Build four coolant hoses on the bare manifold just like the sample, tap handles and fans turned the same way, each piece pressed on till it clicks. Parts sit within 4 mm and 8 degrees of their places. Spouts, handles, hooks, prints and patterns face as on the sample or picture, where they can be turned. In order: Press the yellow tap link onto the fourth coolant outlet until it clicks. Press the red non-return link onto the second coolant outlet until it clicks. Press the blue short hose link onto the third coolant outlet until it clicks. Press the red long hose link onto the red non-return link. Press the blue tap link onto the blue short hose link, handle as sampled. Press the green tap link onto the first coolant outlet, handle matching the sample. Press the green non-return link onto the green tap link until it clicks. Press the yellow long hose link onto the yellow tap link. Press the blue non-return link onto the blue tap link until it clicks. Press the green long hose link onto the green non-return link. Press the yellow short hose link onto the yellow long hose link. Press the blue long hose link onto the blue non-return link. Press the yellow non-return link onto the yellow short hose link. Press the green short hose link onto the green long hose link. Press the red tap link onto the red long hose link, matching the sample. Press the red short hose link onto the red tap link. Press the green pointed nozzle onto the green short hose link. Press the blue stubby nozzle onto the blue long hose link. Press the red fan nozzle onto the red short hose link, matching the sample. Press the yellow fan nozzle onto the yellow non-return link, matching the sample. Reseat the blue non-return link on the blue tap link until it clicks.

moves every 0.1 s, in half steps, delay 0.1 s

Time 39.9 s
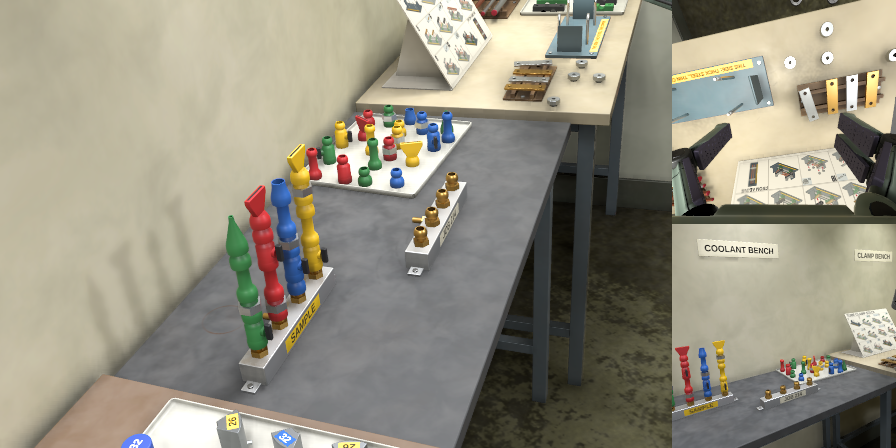C530 R618628733500600500445500417120e613591646

hold
B503502504
B511508515
B523516530
B534524545
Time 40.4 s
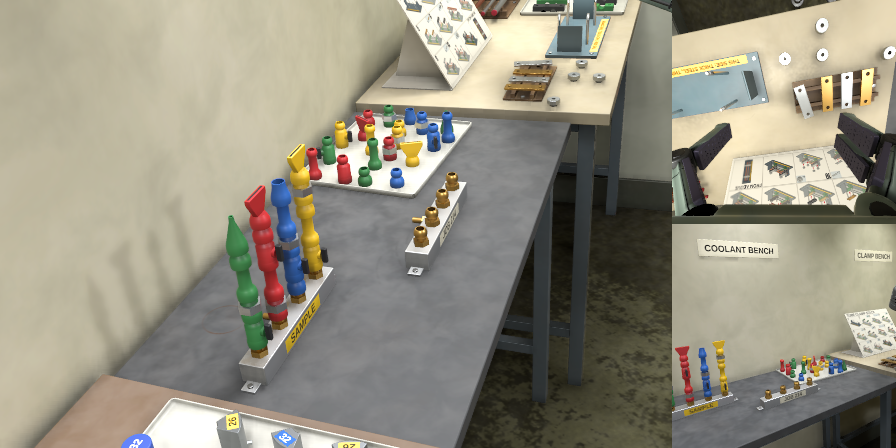C530 R607628728499600500448500414120e605591641

B542531556
B548536564
B552539570
B552539570
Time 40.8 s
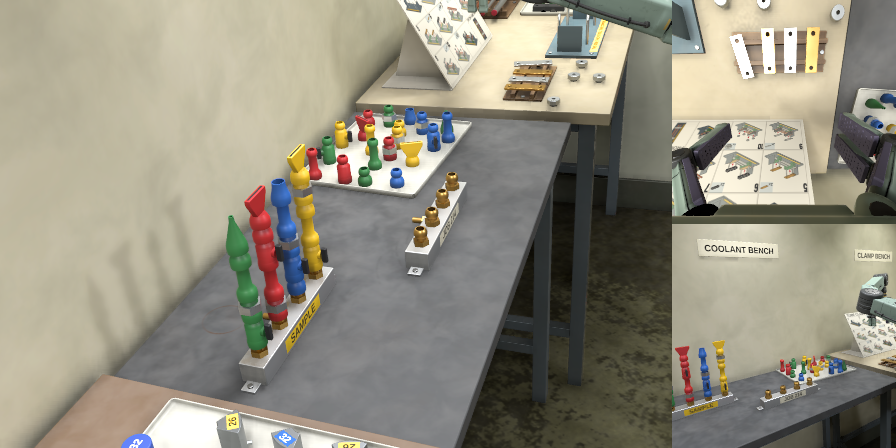C530 R559628700500600500464500407120e574591614

B550538567
B545535561
B537528551
B529521539
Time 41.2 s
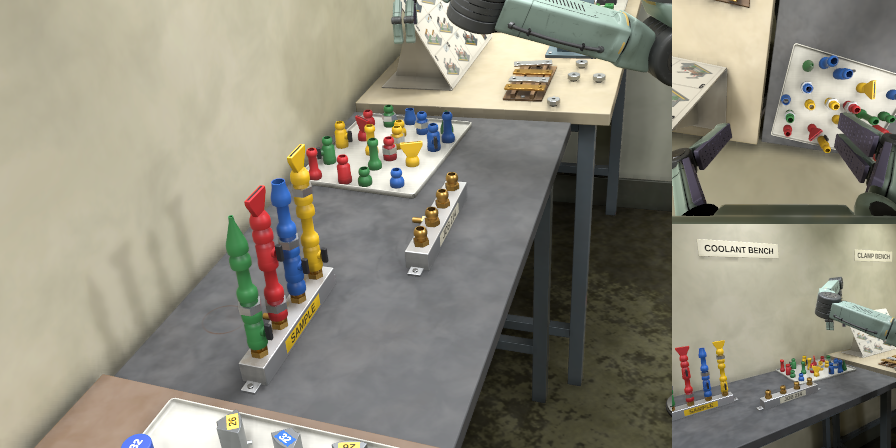C530 R517628664501600500482500402120e547591582

B518513525
B507505510
hold
hold
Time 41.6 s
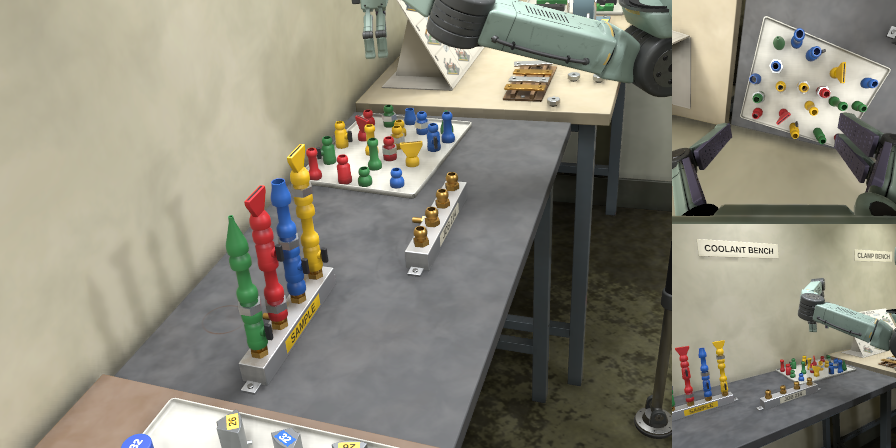C530 R509628654500600500486500401120e542591573

hold
hold
hold
hold
